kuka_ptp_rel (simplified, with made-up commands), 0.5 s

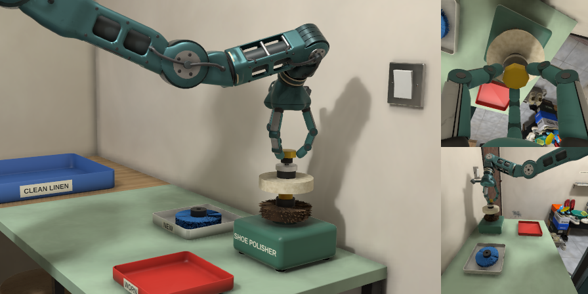R joints -8 58 48 42 -110 91, 620 145 240, 0 0 -100, 35 -94 0, 40, tips 0 -28 152, 26 15 153, -23 13 152. Torso joints 746. Base. Camera 305 -1165 479, 13 98 -17, 99 -13 1

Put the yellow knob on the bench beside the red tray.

PTP_REL {A1 -1.61, A2 -12.19, A3 26.28, A4 -12.44, A5 17.36, A6 45.55}
GRIP(48.5)
SET_thumb({thumb_x 0.0, thumb_y -4.4, thumb_z 0.2})
SET_index({index_x 4.8, index_y 2.2, index_z 0.3})
SET_middle({middle_x -4.4, middle_y 2.4, middle_z 0.1})
SET_base({forward 0.0, left 0.0, turn_left 0.04})
